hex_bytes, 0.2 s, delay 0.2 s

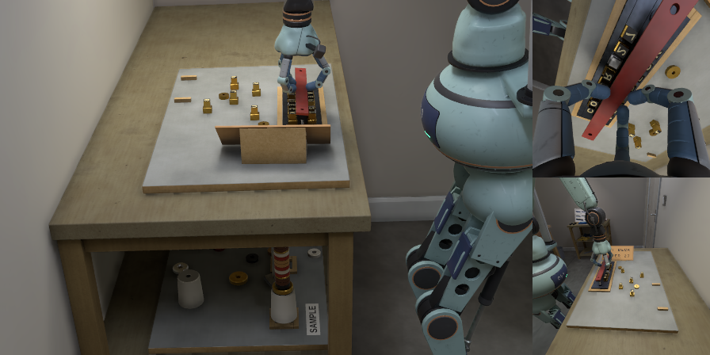R 40 648 1543, -2 100 0, -100 -2 2, 24, tips 0 -25 133, 13 11 130, -14 11 130. Base. Camera 722, -2 49 87, 100 4 0

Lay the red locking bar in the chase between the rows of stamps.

8017FD81D800800800EE6800800800800800800800800800800800800
